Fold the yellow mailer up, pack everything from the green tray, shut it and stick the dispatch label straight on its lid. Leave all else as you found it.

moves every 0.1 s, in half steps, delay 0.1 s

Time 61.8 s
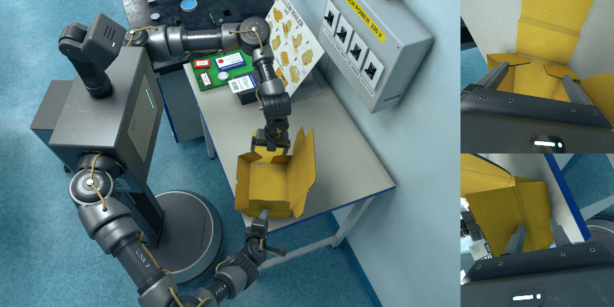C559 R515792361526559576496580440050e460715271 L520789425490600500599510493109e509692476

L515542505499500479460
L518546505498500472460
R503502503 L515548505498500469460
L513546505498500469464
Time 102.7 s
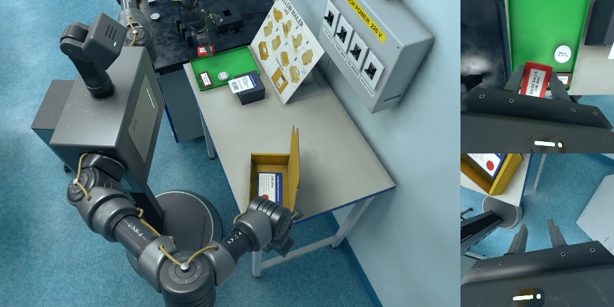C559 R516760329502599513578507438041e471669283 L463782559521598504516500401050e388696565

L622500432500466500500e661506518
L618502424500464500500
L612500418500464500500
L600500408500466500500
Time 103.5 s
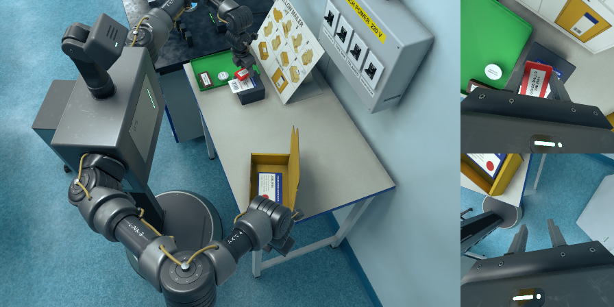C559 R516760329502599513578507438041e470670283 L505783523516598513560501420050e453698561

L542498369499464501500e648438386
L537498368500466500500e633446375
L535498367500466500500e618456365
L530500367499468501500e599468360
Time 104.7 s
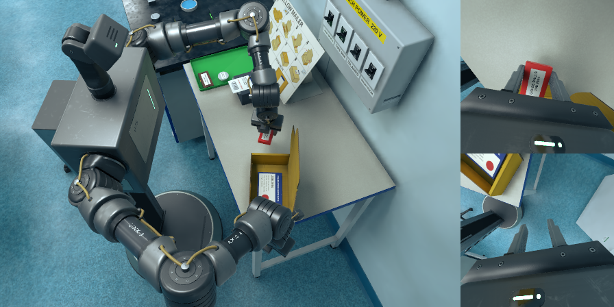C559 R517760329502599513578507438041e470670283 L520783443505598521597501474050e508681481

L507500374499474499500e495520382
L505502393500478500500e486504390
L505500417500484500500e483496410
L503500453499490499500e489498453
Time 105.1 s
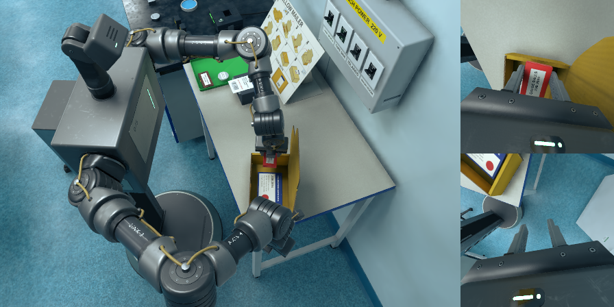C559 R517760329502599513578507438041e470669283 L522784419501598522600501491050e507683456

Le496498487
hold
hold
hold
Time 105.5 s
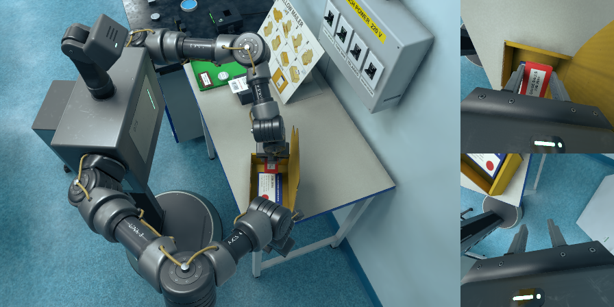C559 R516760329502599513578507438041e470669283 L522784415501598521600500494050e505683450

L499498499
hold
L499498499
hold
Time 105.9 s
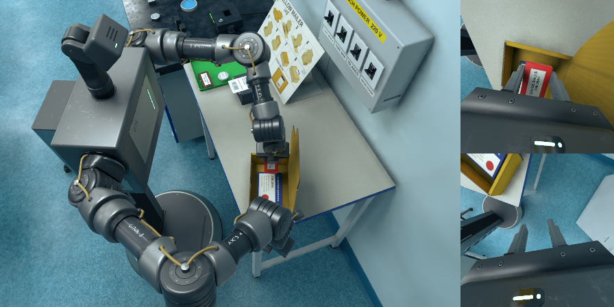C559 R516760329502599513578507438041e470669283 L522783415501598521600500494050e505683450

hold
L500524500
L499552499
L499574499
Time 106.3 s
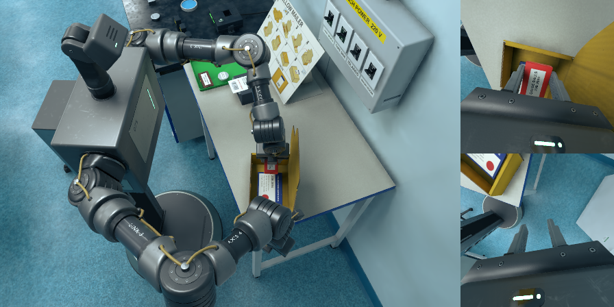C559 R516760329502599513578507438041e470669283 L522787415501598521600500494050e505684450

L501576501500502500500
L500568503
L500552500
L500536500
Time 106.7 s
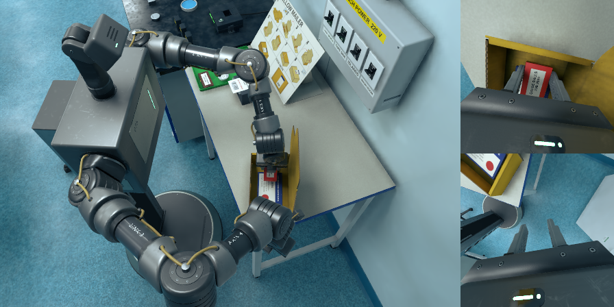C559 R517760329502599513578507438041e470669283 L522801415501598521600501493050e505696447

L499528499
L500514500
hold
hold
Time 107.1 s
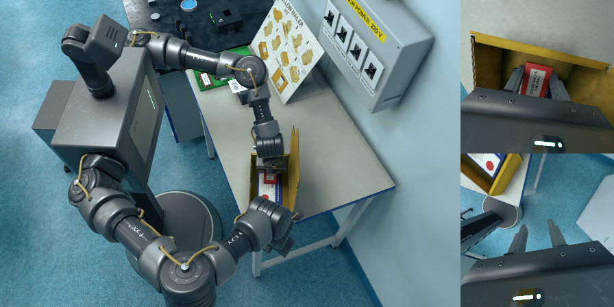C559 R516760329502599513578507438041e470669283 L522806415501598521600500493050e505701446

hold
hold
hold
L499500501
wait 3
L500500500500500500519
hold
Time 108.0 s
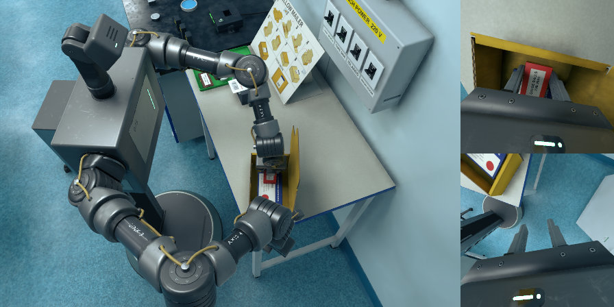C559 R516760329502599513578507438041e470669283 L522806415501598521600500493050e505701446

hold
hold
hold
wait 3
L499482501
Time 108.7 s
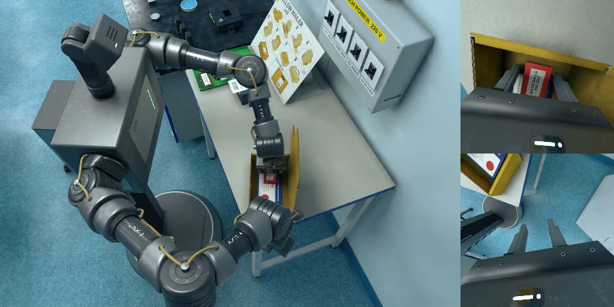C559 R516760329502599513578507438041e470669283 L522806415501598521600500493069e505701446

L499452501
L500420503e505436517
L500402506e502420520
L499410520497500500500e503424536
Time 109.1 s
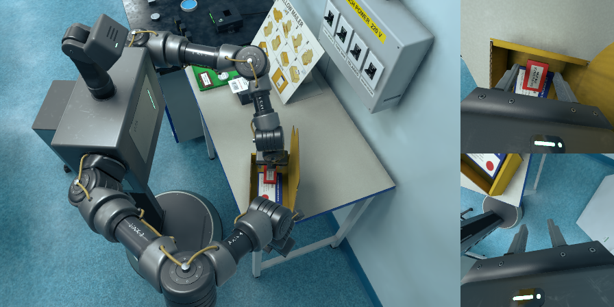C559 R517760329502599513578507438041e470669283 L522795415501598521600500493069e506694448

L497436544496500501500
L494464579494500503500
L493484610493502501500
L490494631490502501500
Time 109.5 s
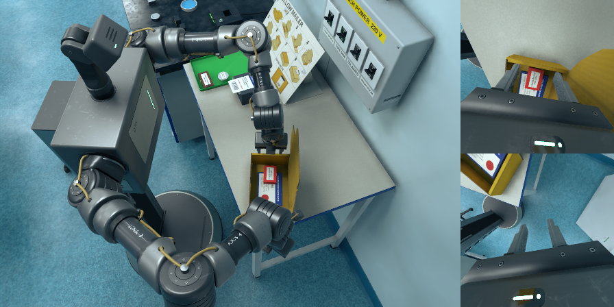C559 R516760329502599514578507438041e470669283 L521783426501598518600500493069e507681461

L488496641490502501500e491482655
L486496641491502502500e478484653
L483496638491502502500e465490651
L480496635489502502500e451512659
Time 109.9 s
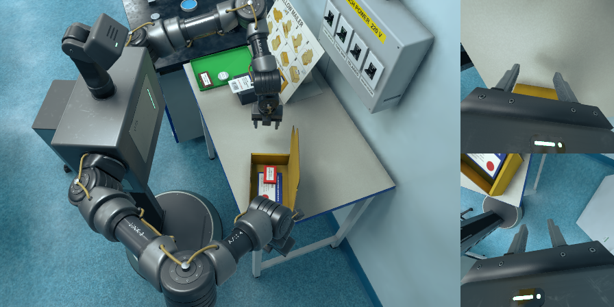C559 R517760329502599513578507438041e470669283 L519782455501599511600500491069e506678492

L479498636489502502500e435520663
L476498639489502502500
L474500638490502501500e407526648
L469498635489502500500
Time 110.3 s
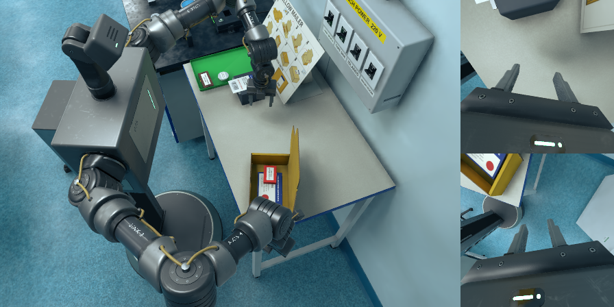C559 R517760329502599513578507438041e470669283 L514781486499600501599501489069e488682532

L462498633489502502500
L449498628489502502500
L438498622487502501500
L424500616487502501500
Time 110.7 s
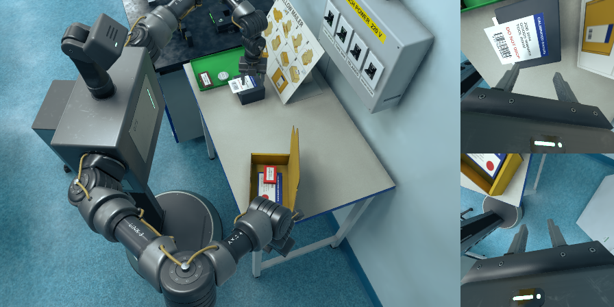C559 R516760329502599513578507438041e470669283 L506781510499600494599501488069e470686550

L413498610487502501500
L404498599490502501500
L397500592489504502500
L405514580490504501500
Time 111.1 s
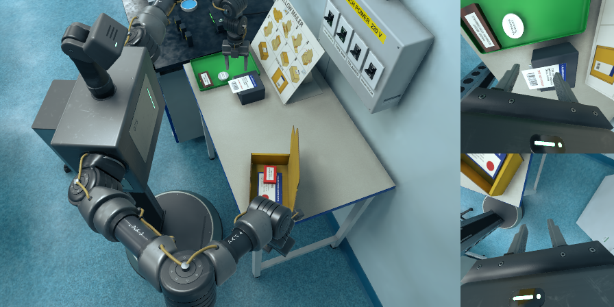C559 R516760329502599513578507438041e470669283 L485781534498599483599500486069e433696567

L422536563493502501500
Re500502500 L450558543496500501500e455512504
L476572522
L491562508
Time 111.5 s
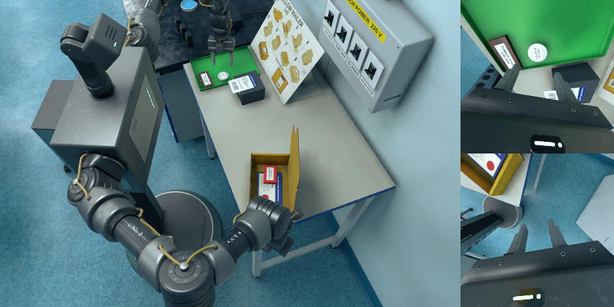C559 R516760329502599513578507438041e470670283 L473791544497598479599500485069e421701569

L501532501
L500506500
hold
hold
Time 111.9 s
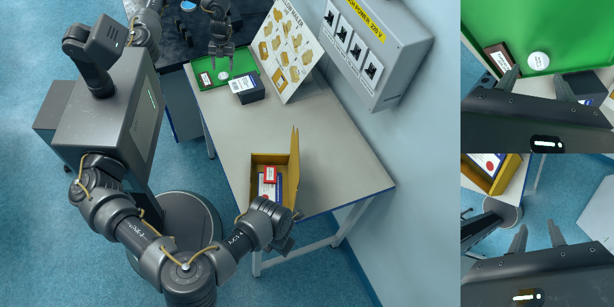C559 R517760329502599513578507438041e470670283 L473795544497598479599500485069e422700569

L501524499
L503546497
L503548497
L501538499
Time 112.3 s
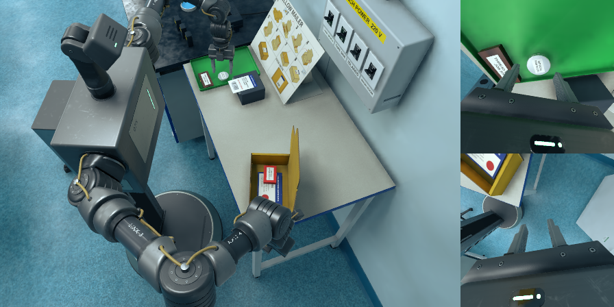C559 R517760329502599513578507438041e470670283 L474802544497598479599500485069e426700568

L499532499
L499526499
L499516499
L500506500
